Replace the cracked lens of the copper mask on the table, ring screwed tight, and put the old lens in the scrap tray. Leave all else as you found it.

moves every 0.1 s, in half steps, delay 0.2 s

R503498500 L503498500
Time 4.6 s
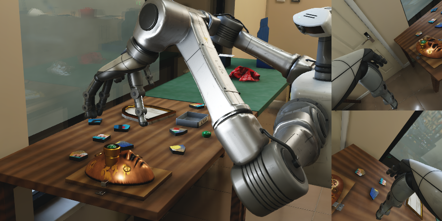C516 R475583615500600500411500546104t509490633i525612635m507613635r489613631e555548668 L478572483500600500589500454104t509510633i525388635m506387635r489387631e548582430

hold
Lr499511501
Lr499545493
Li501500500r500563468
Lr501551444
Lr502522452
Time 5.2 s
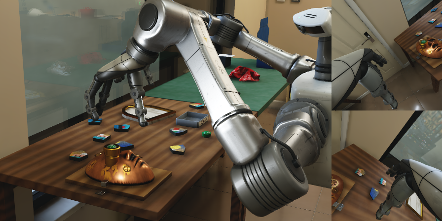C516 R475583615500600500411500546104t509490633i525612635m507613635r489613631e555548668 L478572483500600500589500454104t509510633i525388635m506387635r487421628e548582430

hold
Lr500500492
hold
hold
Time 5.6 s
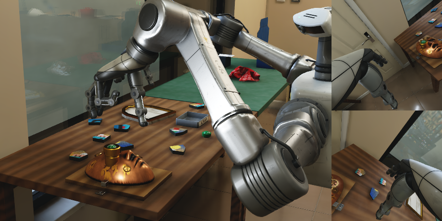C516 R475583615500600500411500546104t509490633i525612635m507613635r489613631e555548668 L478572483500600500589500454104t509510633i526388635m507387635r489457573e548582430

Rr500489501
Rr499455493
Ri501500500r499438468
Rr500449443
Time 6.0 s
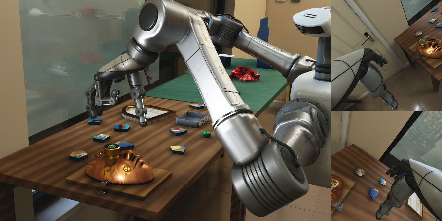C516 R475583615500600500411500546104t509490633i525612635m507613635r489604632e555548668 L478572483500600500589500454104t509510633i526388635m507387635r489457571e548582430

Rr500478451
Rr501496475
hold
Rr501500498
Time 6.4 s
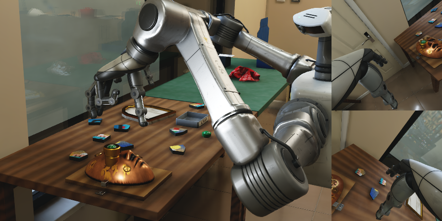C516 R475583615500600500411500546104t509490633i526612635m507613635r488543575e555548668 L478572483500600500589500454104t509510633i526388635m507387635r489457571e548582430

R504494502 L504492502
R504482502e497486497 L504482502e500484500
R504466502e497470497 L504466502e500468500
R504454502e497460497 L504454502e499456501
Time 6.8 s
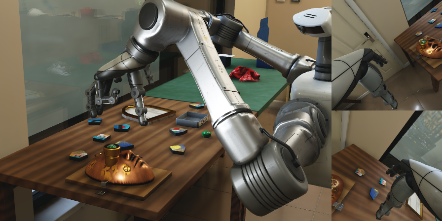C516 R475582615500600500411500546104t509490633i526612635m507613635r489543571e555548668 L478572483500600500589500454104t509510633i526388635m506387635r489457571e548582430

R503446500e497456494 L504446502e497450503
R501446501e497454494 L501446501e497450503
R503454500e499456496 L503452500e499454501
R503458500e497460497 L503456500e500458500
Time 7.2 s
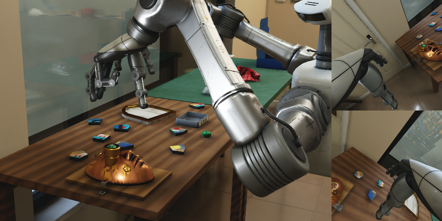C516 R475572615500600500411500546104t509490633i526612635m507613635r489543571e555539668 L478561483500600500589500454104t509510633i526388635m507387635r489457571e548573430

R504458502e497460497 L504458502e500458500
R504458502e497460497 L504456502e500458500
R504456502e497460497 L504454502e500456500
R503458500e497462497 L503458500e501458499
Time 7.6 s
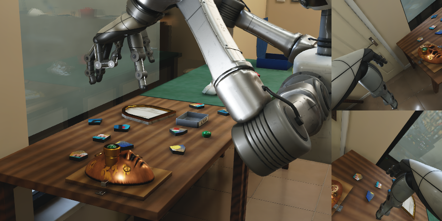C516 R475563615500600500411500546104t509490633i526612635m507613635r489543571e555530668 L478552483500600500589500454104t509510633i526388635m507387635r489457571e547564430

R503470500e496468498 L503470500e504466499
R503486500e496484498 L504486502e503482497
hold
L501498501
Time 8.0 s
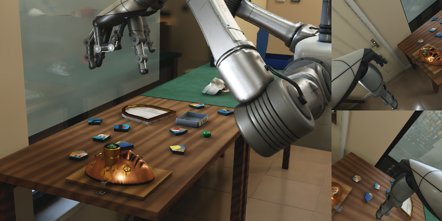C516 R475556615500600500411500546104t509490633i526612635m507613635r489543571e555521668 L478545483500600500589500454104t509510633i526388635m506387635r489457571e548555430

R503496503
hold
hold
B499505502
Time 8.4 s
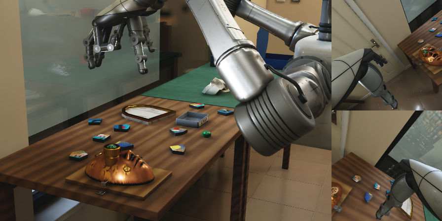C516 R475556615500600500411500546104t509490633i526612635m507613635r489543571e555521668 L478545483500600500589500454104t509510633i526388635m507387635r489457571e548555430

B498514505
B497526509
B496536514
B495545517
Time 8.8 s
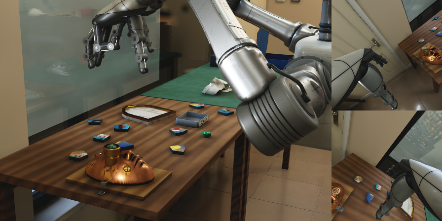C516 R474555611500600499411500545104t509490633i526612635m507613635r489543571e553520665 L478544479500600499589500455104t509510633i526388635m507387635r489457571e548555427

B494551519
B493554520
B493553520
B494550519
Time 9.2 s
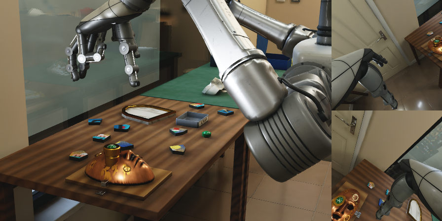C516 R464556582500600500408500540104t509490633i526612635m507613635r489543571e542520644 L475545451500600500592500460104t509510633i526388635m507387635r489457571e548555406

B495546517
B495539514
L504496504 B496528511
B498517507
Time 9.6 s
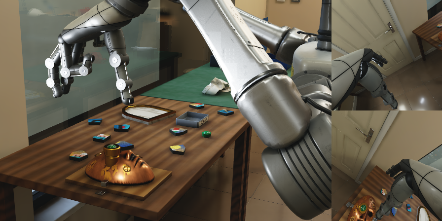C516 R456555553500600500406500535104t509490633i526612635m507613635r489543571e530520619 L474545423500600500594500465104t509510633i526388635m506387635r489457571e550555381

R507496507
hold
hold
hold
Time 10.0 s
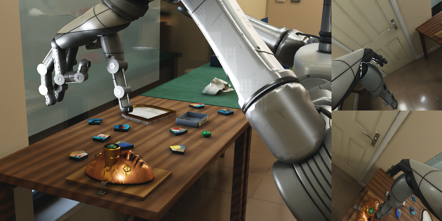C516 R454555545500600500406500534104t509490633i526612635m507613635r489543571e526520609 L475545415500600500594500466104t509510633i526388635m506387635r489457571e551554371

hold
hold
hold
hold
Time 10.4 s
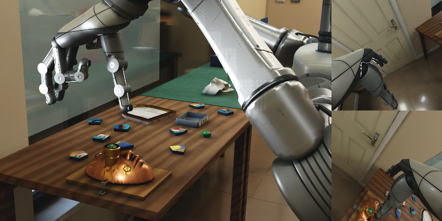C516 R454555545500600500406500534104t509490633i526612635m507613635r489543571e526520608 L475545415500600500594500466104t509510633i526388635m506387635r489457571e551555372

hold
hold
R512506516t501504501i500497501m500498500 L502498517t501496501i500503501m500502500
R522514534t501508501i500494501m500494500 L501498538t501492501i500507501m500506500
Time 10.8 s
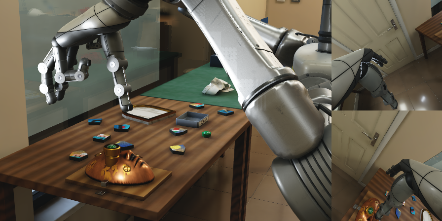C516 R454555545500600500406500534104t509490633i526612635m507613635r489543571e526520609 L475545415500600500594500466104t509510633i526388635m507387635r489457571e551555372

R533524557500502500500t502510500i500491500m500491500 L498496568t502490500i500509500m500509500
R541532574t502510500i500490499m500490500 L497496589t502490500i500510499m500510500
R546536583500502500500t502509500i500491499m500490500 L496498600t500498500i500499500m500502500
R549536583499504499500t502510500i500491500m500490500 L495498605t501484501i499507501m500510500r500499498
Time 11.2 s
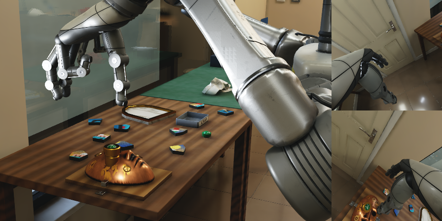C516 R459560554500600500406500534088t510500634i526603636m506605635r489543571e529522616 L474545425500600500594500466088t510500634i526397636m506395635r489457571e549551372

R550536582t502510500m500489500 L495498599t500498500i500504500m500503500r500499500
R549538583501502499500t501504500i500494500m500495500 L497498589i500502499m500503500
R549538583501502499500t501503500i500495500m500495500 L497498566t499503499m500501500
R549538583500504500500t499500500i500499500m500499500 L499498542t500502500i500500499m501500500
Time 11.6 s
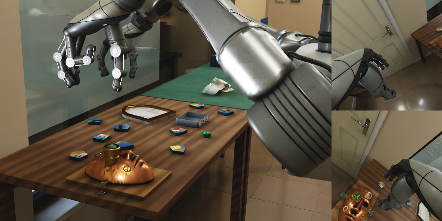C516 R469568572500600500407500536064t512512634i526593635m506591635r489543571e538527634 L472545447501600499594499466073t512492635i525403636m506403635r489456571e544539377

R549538583t500508499i500497500m500495499r500500499 L501498521i500501500
R549538583500502497500t500501500i500498500m500499500r500501500 Lm500499500
R549536583500502497500t500504500i500497500m500497500
R548538585t500497500i500499500m500500501r500500501
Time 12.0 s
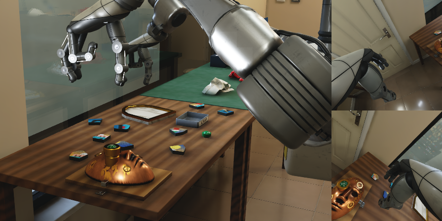C516 R479577590499600500407499538056t513516634i526588635m506587635r489543571e552532650 L471545455500600500594499466077t511495634i525402635m507402635r489456571e541532380

R548538585500504500500
R549538586i500501500
R549538583
R549538583500502500500
